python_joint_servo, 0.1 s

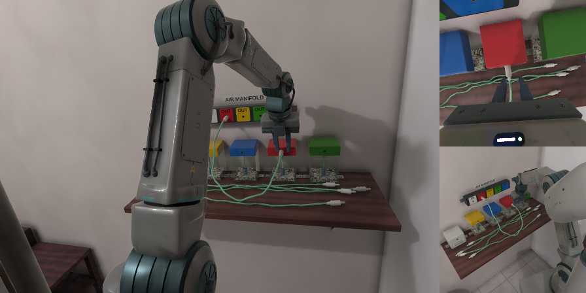R joints -17 22 -14 97 13 44 -20, 626 72 154, 30 9 -95, 29 -96 0, 25. Torso joints 451. Camera -108 -260 459, 73 59 -33, 59 -80 -12
arm.servo_j([-0.297, 0.388, -0.250, 1.691, 0.230, 0.772, -0.353])
arm.gripper.move(0.025)
torso.move(0.451)

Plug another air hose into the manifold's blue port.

arm.servo_j([-0.325, 0.364, -0.309, 1.713, 0.197, 0.787, -0.210])
